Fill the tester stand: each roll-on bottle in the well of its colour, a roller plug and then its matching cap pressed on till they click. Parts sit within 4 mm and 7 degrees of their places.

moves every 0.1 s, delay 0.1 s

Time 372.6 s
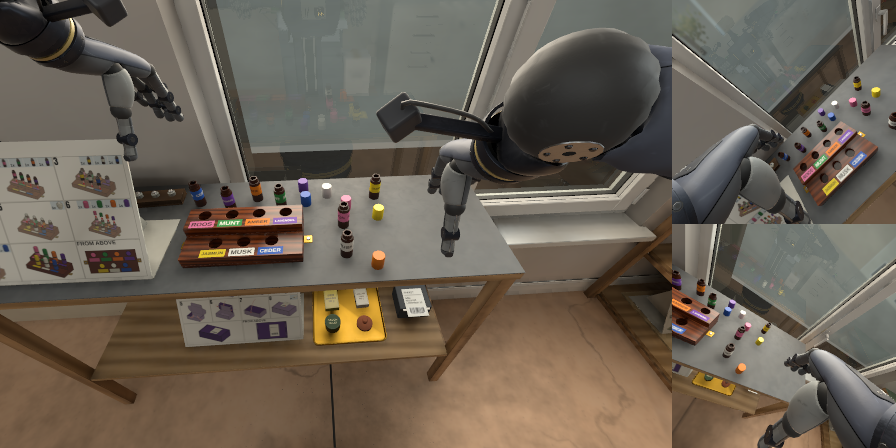C545 R536567323500600500513500599096t515488623i521606624m504606625r487607622l472604602e612531286 L432553352500600500488500401096t515512623i521394624m504394625r487393622l472396602e375550288 E507545

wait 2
Ri501500500r500489501l500498501
Ri502500500m501500500r500458494l502476507
Ri502500500m502500500r502437467l506446496
Rm502500500r503450448l507439468
Rl505462455
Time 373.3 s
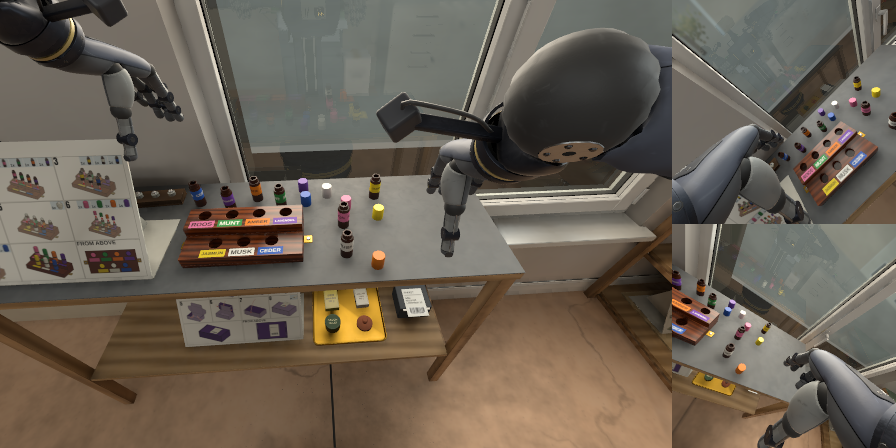C545 R536567323500600500513500599096t515488623i523605624m505606625r488550602l476562605e612531286 L432553352500600500488500401096t515512623i521394624m504394625r487393622l472396602e375550288 E507545

Rl501489465
Rl500500486
Rr500501495l501500495
Rl501501497 L500493499
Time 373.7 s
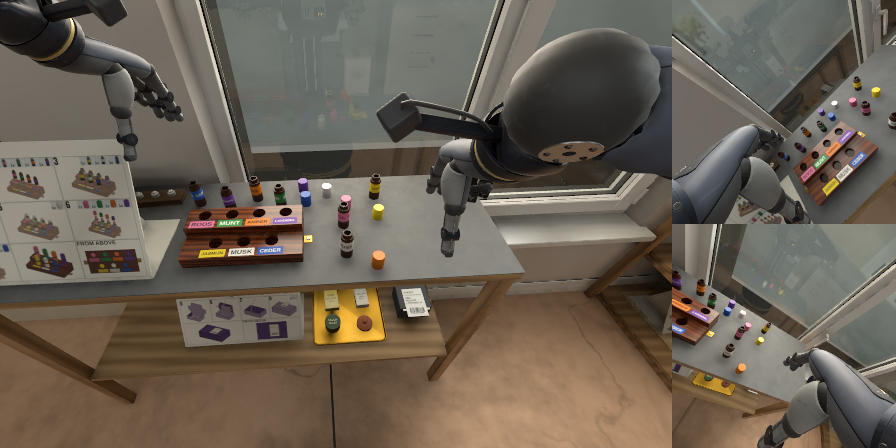C545 R536567323500600500513500599096t515488623i523606624m506606625r490539571l478538563e612531286 L432553352500600500488500401096t515512623i521394624m504394625r487393622l472396602e375550288 E507545

Rl500501497 L500483498
Rr500500499l500501499 L501472494
L502465487
L502469479
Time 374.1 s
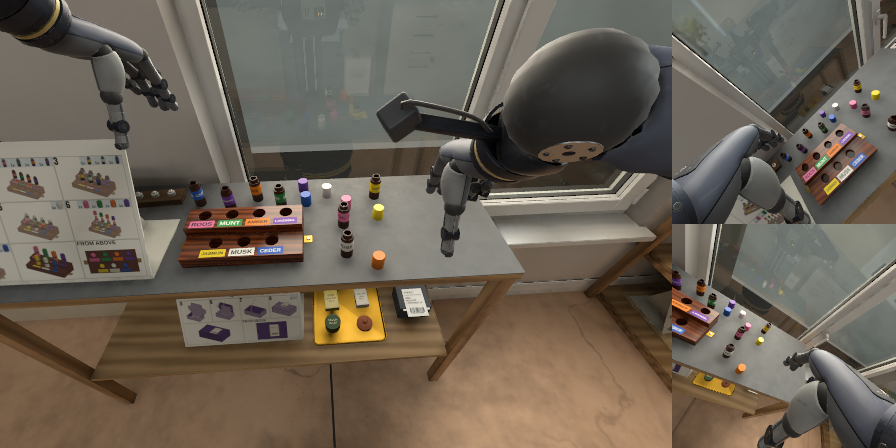C545 R536567323500600500513500599096t515488623i523606624m506606625r490540566l479539560e612531286 L432544350500600500488500401096t515512623i521394624m504394625r487393622l472396602e378546291 E507545

L502480473e496487492
L501493475e492490486
L500501481
L500504490
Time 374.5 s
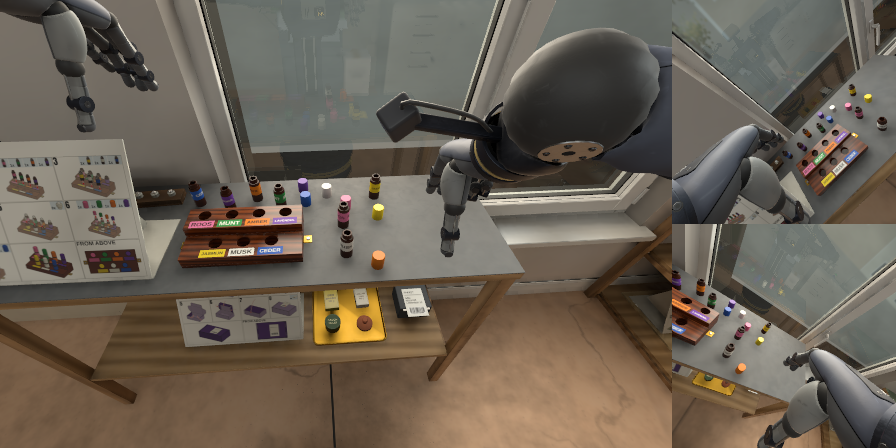C545 R536567323500600500513500599096t515488623i523606624m506606625r490540566l479539560e612531286 L433537340500600500488500401096t515512623i521394624m504394625r487393622l472396602e376542288 E507545

L501502497
hold
hold
hold
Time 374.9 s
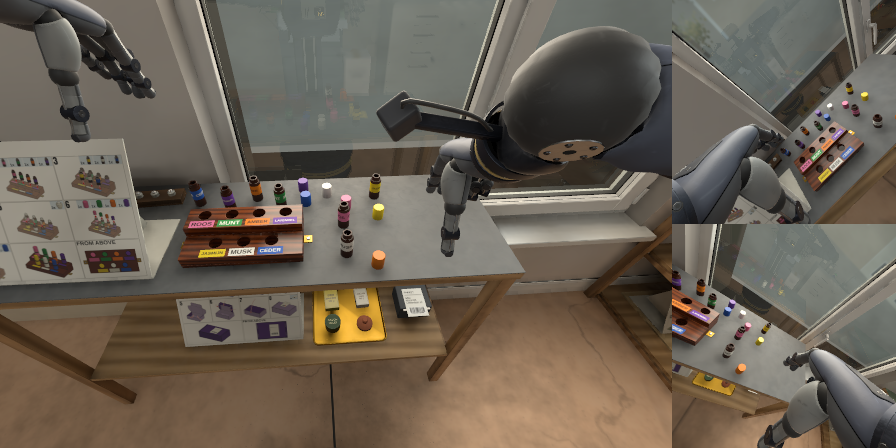C545 R536567323500600500513500599096t515488623i523606624m506606625r490540566l479539560e612531286 L433538338500600500488500401096t515512623i521394624m504394625r487393622l472396602e376542287 E507545

R500497499e500497500 L499497499e500497499
R500491500e500490500 L500491500e500491499
R500482500e500483500 L500483500e500483500
R500476500e500478500 L500476500e501478502
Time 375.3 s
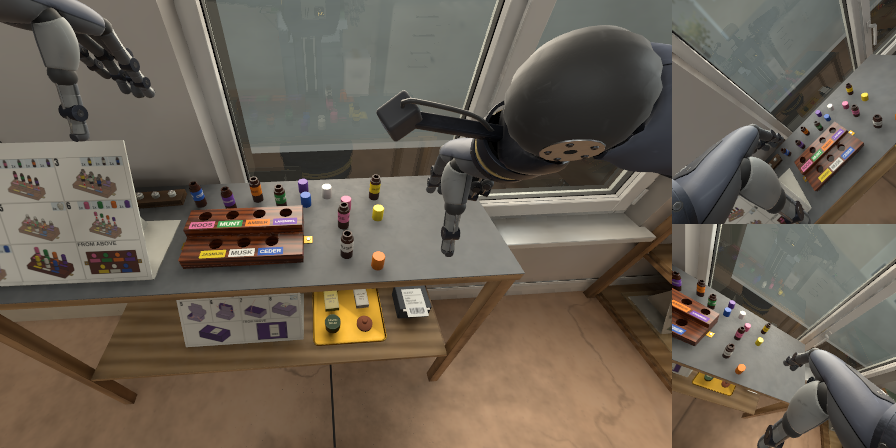C545 R536567323500600500513500599096t515488623i523606624m506606625r490540566l479539560e612529286 L433538338500600500488500401096t515512623i521394624m504394625r487393622l472396602e376541287 E507545

R500474499e500476500 L500473499e502476502
R500476499e500477500 L500476500e501477501
R500478500e500478500 L500478500e500478500
R500481500e500480500 L500481500e499479499
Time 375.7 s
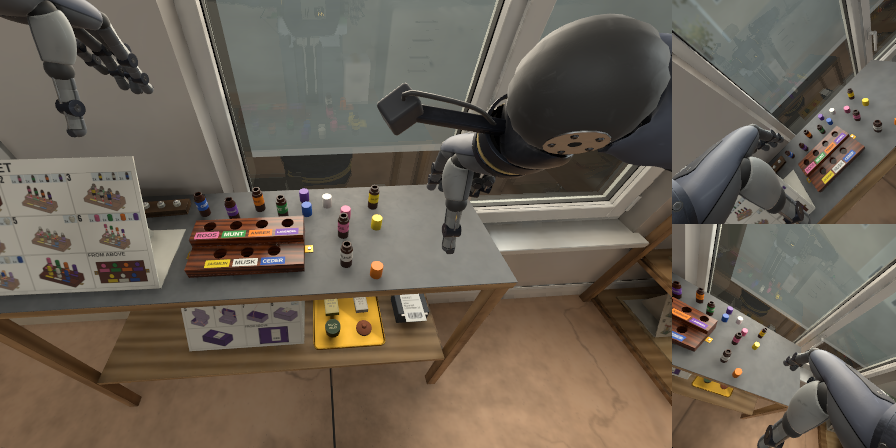C545 R535566323500600500513500599096t515488623i523606624m506606625r490540566l479539560e612529286 L433537338500600500488500401096t515512623i521394624m504394625r487393622l472396602e376541288 E507545

R500486500e501483500 L500486500e498482497
hold
hold
hold
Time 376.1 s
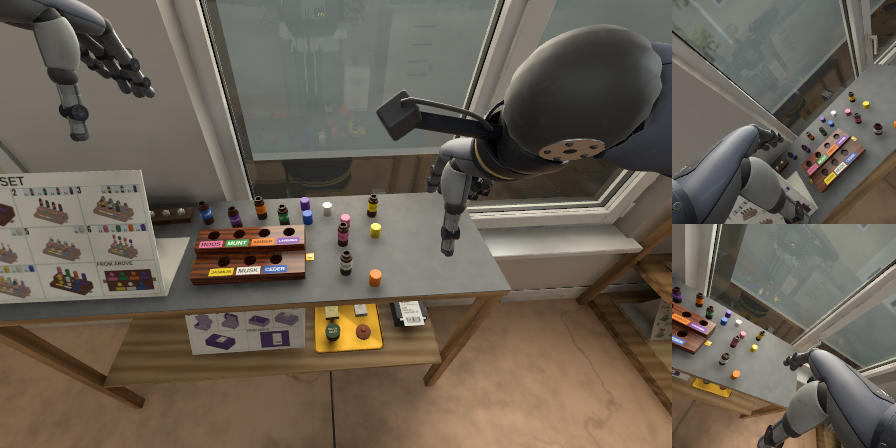C545 R536567323500600500513500599096t515488623i523606624m506606625r490540566l479539560e612531286 L433538338500600500488500401096t515512623i521394624m504394625r487393622l472396602e375542287 E507545

hold
hold
hold
B500500504
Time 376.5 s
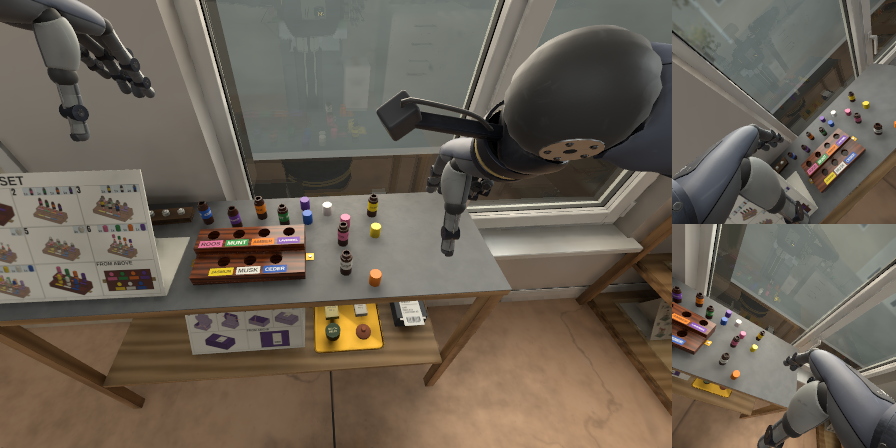C545 R536567323500600500513500599096t515488623i523606624m506606625r490540566l479539560e612531286 L433538338500600500488500401096t515512623i521394624m504394625r487393622l472396602e376542287 E507545

B500500511
B500500520
B500500527
L498500499 B500500534
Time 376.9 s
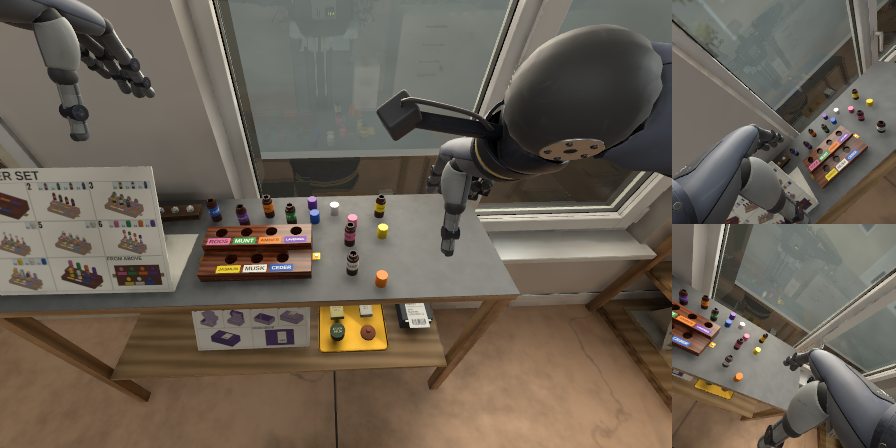C545 R535567323500600500513500599096t515488623i523606624m506606625r490540566l479539560e612531286 L433538338500600500488500401096t515512623i521394624m504394625r487393622l472396602e375542287 E507545

B500500541
R499499500 B500500547
B500500553
B500500559
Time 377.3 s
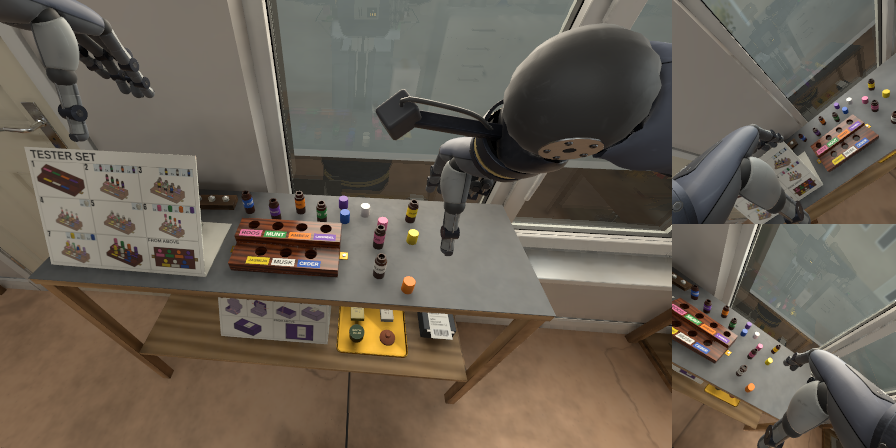C545 R535567323500600500513500599096t515488623i523606624m506606625r490540566l479539560e612531286 L433538338500600500488500401096t515512623i521394624m504394625r487393622l472396602e375542286 E507545

L499500499 B500500564
B500500568
B500500573
B500500577
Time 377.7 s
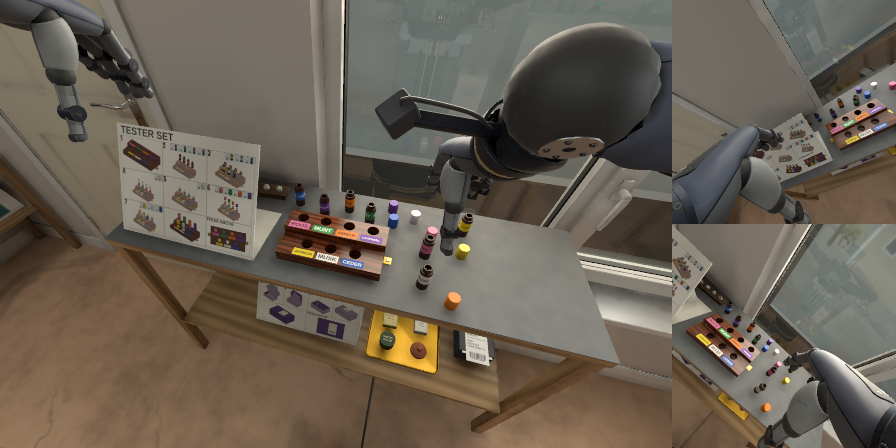C545 R535567323500600500513500599096t515488623i523606624m506606625r490540566l479539560e614531283 L433538338500600500488500401096t515512623i521394624m504394625r487393622l472396602e377542290 E507545

B500500579
R499500500 B500500581
L499499499 B500500584
B500500585
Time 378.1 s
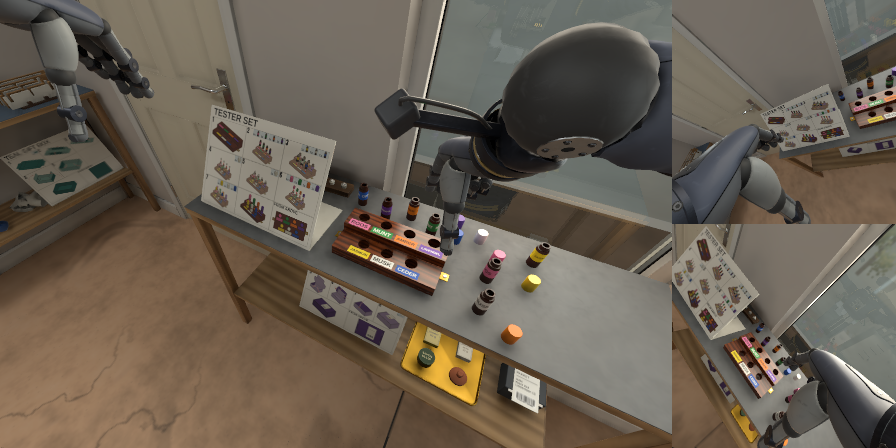C545 R535567323500600500513500599096t515488623i523606624m506606625r490540566l479539560e612530286 L432538338500600500488500401096t515512623i521394624m504394625r487393622l472396602e375542286 E507545

B500500585
B500500584
B500500583
B500500582
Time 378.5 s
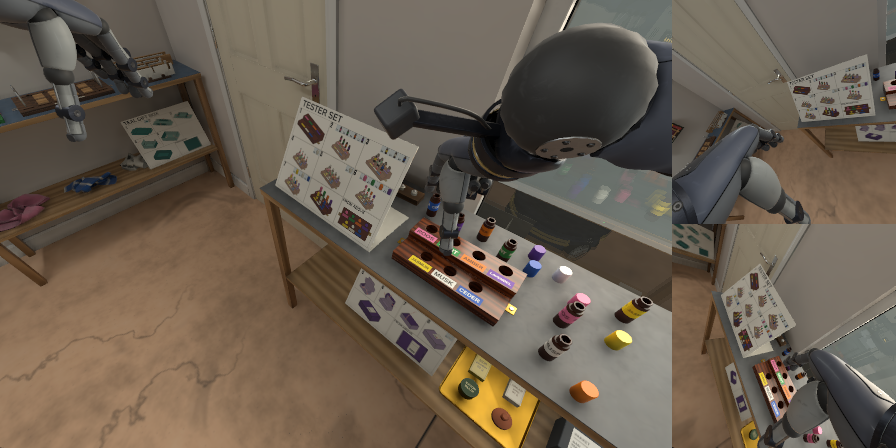C545 R535567323500600500513500599096t515488623i523606624m506606625r490540566l479539560e612531286 L432538338500600500488500401096t515512623i521394624m504394625r487393622l472396602e375542286 E507545

B500500579
B500500576
L501500500 B500500572
R501500499 B500500568
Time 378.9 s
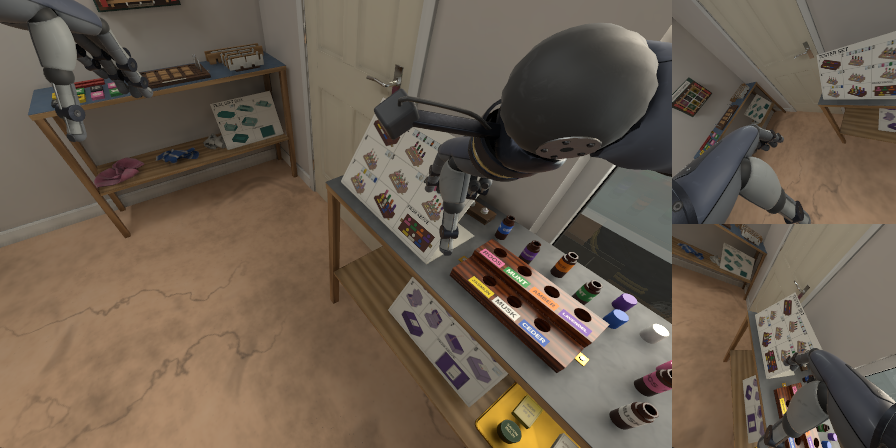C545 R535567323500600500513500599096t515488623i523606624m506606625r490540566l479539560e612530286 L432538338500600500488500401096t515512623i521394624m504394625r487393622l472396602e375542286 E507545

B500500563
B500500558
B500500552
B500500545
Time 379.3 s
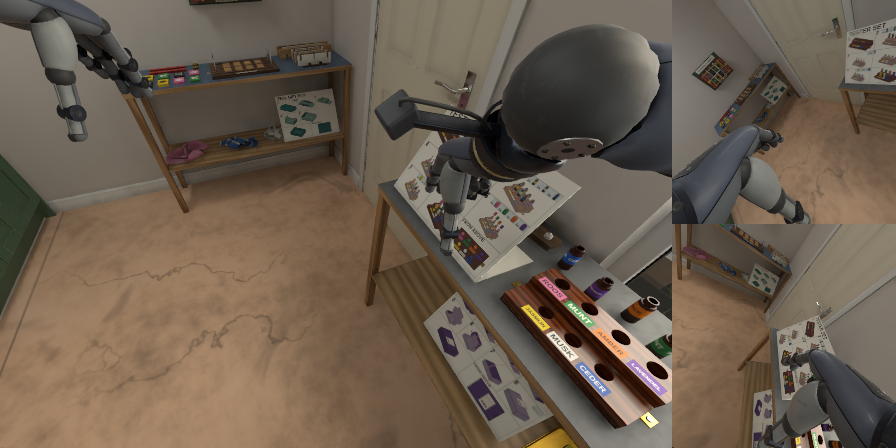C545 R535567323500600500513500599096t515488623i523606624m506606625r490540566l479539560e612531286 L433538338500600500488500401096t515512623i521394624m504394625r487393622l472396602e375542286 E507545

B500500539
L502499500 B500500532
B500500525
R502500500 B500500517
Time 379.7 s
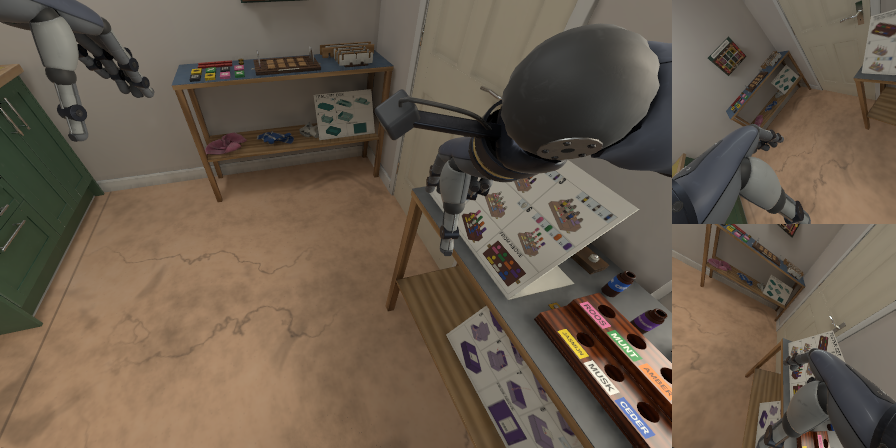C545 R535567323500600500513500599096t515488623i523606624m506606625r490540566l479539560e612531286 L433538338500600500488500401096t515512623i521394624m504394625r487393622l472396602e376542287 E507545

L501500500 B500500510
B501500503
B506500500
L501500501 B513500499
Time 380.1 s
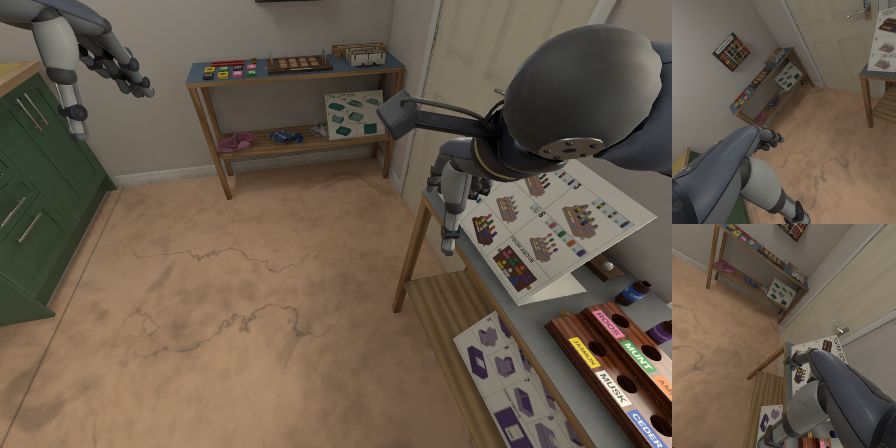C545 R536567323500600500513500599096t515488623i523606624m506606625r490540566l479539560e612531287 L433538338500600500488500401096t515512623i521394624m504394625r487393622l472396602e376542287 E507545

B521500499
R500501503 B529500499
B537500500
B543500500
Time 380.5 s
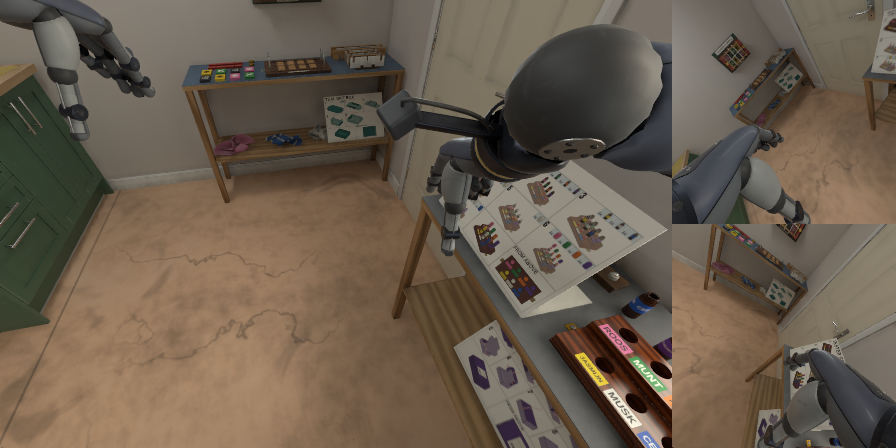C545 R536567323500600500513500599096t515488623i523606624m506606625r490540566l479539560e612531287 L433538338500600500488500401096t515512623i521394624m504394625r487393622l472396602e376542287 E507545

B549500500
B555500500
B560500500
B564500499
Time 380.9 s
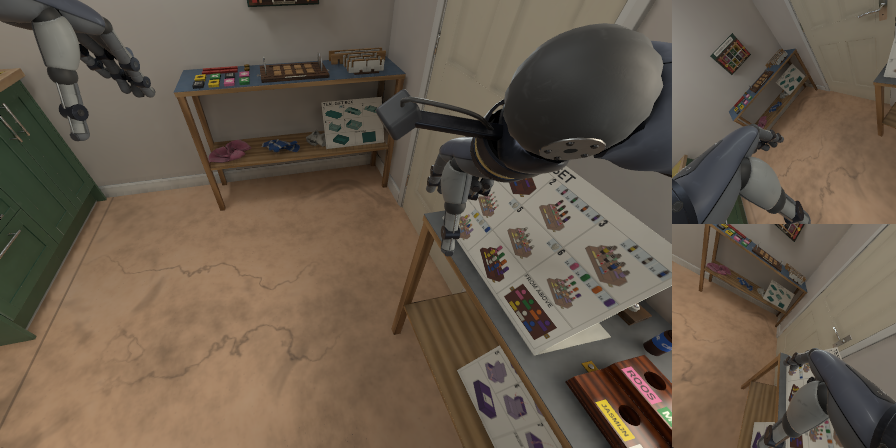C545 R535567323500600500513500599096t515488623i523606624m506606625r490540566l479539560e612531287 L433538338500600500488500401096t515512623i521394624m504394625r487393622l472396602e376542287 E507545

B567500499
B569500500
B571500500
B572500500
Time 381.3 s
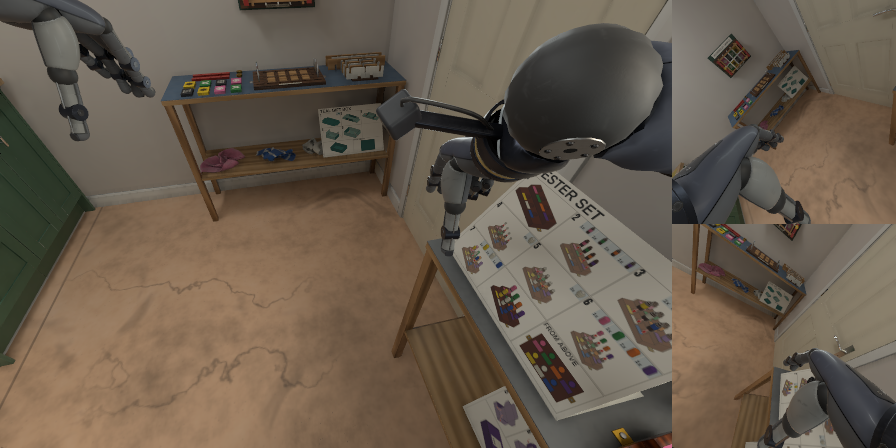C545 R535567323500600500513500599096t515488623i523606624m506606625r490540566l479539560e612531286 L433538338500600500488500401096t515512623i521394624m504394625r487393622l472396602e376542287 E507545

B572500499
B571500499
B569500500
B566500500
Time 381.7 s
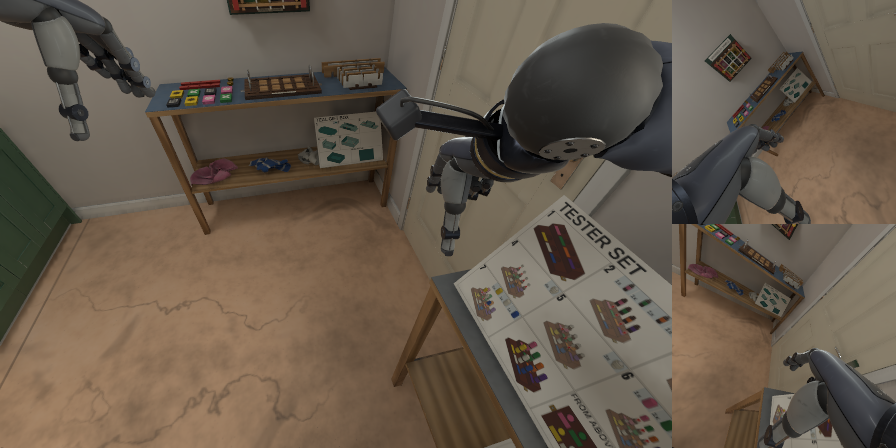C545 R535567323500600500513500599096t515488623i523606624m506606625r490540566l479539560e611531282 L433538338500600500488500401096t515512623i521394624m504394625r487393622l472396602e375542283 E507545

B562500500
B558500500
B552500500
B546500499
